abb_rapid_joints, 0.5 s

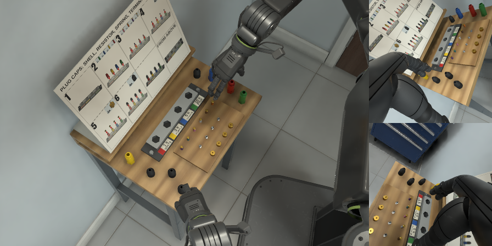R joints 62 72 -67 135 77 -56 7, 396 -169 239, 0 0 -100, 57 82 0, 81, tips 13 -11 103, 20 89 104, 5 89 105, -9 34 59, -18 33 53. L joints 59 73 -64 135 78 -56 6, 395 171 240, 0 -1 -100, -58 82 0, 81, tips 13 11 103, 20 -89 104, 5 -90 105, -9 -34 56, -18 -33 50. Torso joints 792. Base. Camera 357 356 1189, 12 -38 -92, -97 -25 -2
T_ROB_R: MoveAbsJ [62.0,72.2,-67.1,134.7,77.1,-56.3,6.7], vmax, fine, tool0;
T_ROB_R: g_MoveTo 80.6;
T_ROB_R: Set_thumb [12.7,-10.6,103.2];
T_ROB_R: Set_index [19.8,88.9,104.3];
T_ROB_R: Set_middle [5.2,89.5,105.3];
T_ROB_R: Set_ring [-8.8,33.6,59.5];
T_ROB_R: Set_little [-18.2,33.0,52.8];
T_ROB_L: MoveAbsJ [59.0,72.7,-64.0,134.7,77.9,-56.4,5.8], vmax, fine, tool0;
T_ROB_L: g_MoveTo 80.6;
T_ROB_L: Set_thumb [12.7,10.6,103.2];
T_ROB_L: Set_index [19.8,-88.9,104.3];
T_ROB_L: Set_middle [5.3,-89.6,105.2];
T_ROB_L: Set_ring [-8.7,-33.9,55.9];
T_ROB_L: Set_little [-17.6,-32.8,50.5];
Set_torso [791.9];
Set_base [0.0,0.0,0.0];

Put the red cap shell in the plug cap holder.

T_ROB_R: MoveAbsJ [62.0,71.8,-67.2,134.2,77.1,-56.4,6.5], vmax, fine, tool0;
T_ROB_R: Set_thumb [12.5,-10.3,103.3];
T_ROB_R: Set_index [19.9,89.0,104.3];
T_ROB_R: Set_middle [4.8,89.5,105.3];
T_ROB_R: Set_ring [-8.6,33.6,55.4];
T_ROB_R: Set_little [-17.7,32.3,50.8];
T_ROB_L: MoveAbsJ [59.0,72.5,-64.0,134.3,78.0,-56.4,5.5], vmax, fine, tool0;
T_ROB_L: Set_thumb [12.6,10.4,103.3];
T_ROB_L: Set_index [19.9,-89.0,104.3];
T_ROB_L: Set_middle [5.4,-89.6,105.2];
T_ROB_L: Set_ring [-8.8,-33.9,56.5];
T_ROB_L: Set_little [-17.7,-32.4,50.8];
Set_base [14.3,15.6,-6.5];
